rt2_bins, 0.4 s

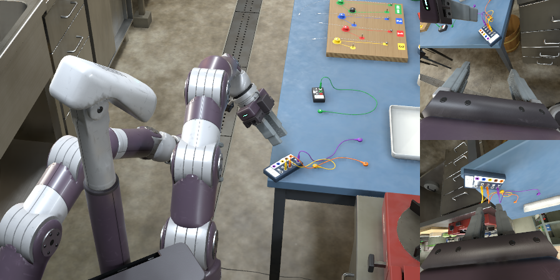R 333 -575 105, -54 -40 -74, 59 -81 1, 25. L 342 -400 83, -3 -80 -60, -75 41 -52, 79. Camera -773 171 1216, 68 -34 -65, -46 -89 -2

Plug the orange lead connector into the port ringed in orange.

0 130 120 128 131 123 73 210 119 94 123 112 165 167 49
